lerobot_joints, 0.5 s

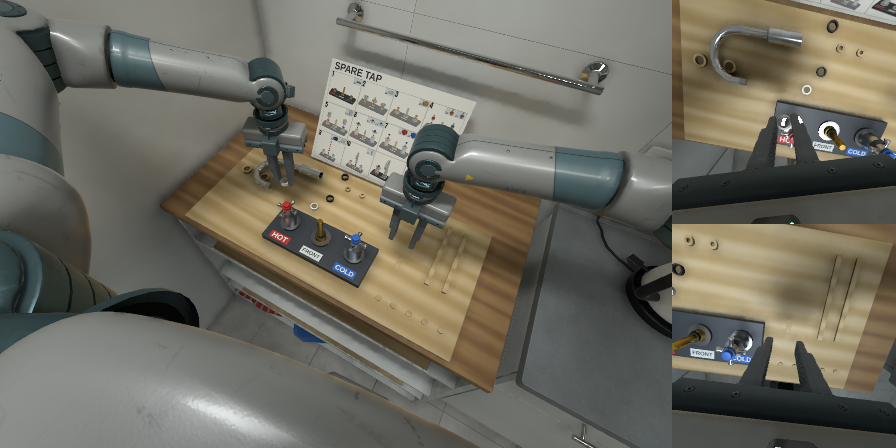R joints 78 12 -97 103 -104 83 -82, 508 39 141, 0 0 -100, -10 -100 0, 37. L joints 90 59 -111 110 82 -71 66, 544 365 154, 1 0 -100, 24 -97 0, 22. Torso joints 826. Base. Head 24 56. Camera 121 31 739, 50 23 -83, 41 -91 0
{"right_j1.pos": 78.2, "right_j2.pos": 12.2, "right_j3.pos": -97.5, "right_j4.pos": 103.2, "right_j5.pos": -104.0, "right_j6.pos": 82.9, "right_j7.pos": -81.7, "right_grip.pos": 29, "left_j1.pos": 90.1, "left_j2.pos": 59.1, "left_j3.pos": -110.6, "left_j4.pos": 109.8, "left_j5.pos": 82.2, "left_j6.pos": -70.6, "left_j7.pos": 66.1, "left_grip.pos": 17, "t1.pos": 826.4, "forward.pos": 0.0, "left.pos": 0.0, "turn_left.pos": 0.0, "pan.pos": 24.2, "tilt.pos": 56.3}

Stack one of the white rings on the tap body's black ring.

{"right_j1.pos": 76.6, "right_j2.pos": 17.6, "right_j3.pos": -99.3, "right_j4.pos": 105.2, "right_j5.pos": -106.3, "right_j6.pos": 80.9, "right_j7.pos": -84.3, "right_grip.pos": 29, "left_j1.pos": 89.3, "left_j2.pos": 49.6, "left_j3.pos": -111.5, "left_j4.pos": 121.8, "left_j5.pos": 77.2, "left_j6.pos": -71.8, "left_j7.pos": 72.5, "left_grip.pos": 8, "t1.pos": 825.7, "forward.pos": 0.1, "left.pos": -0.1, "turn_left.pos": 0.0, "pan.pos": 24.2, "tilt.pos": 56.3}
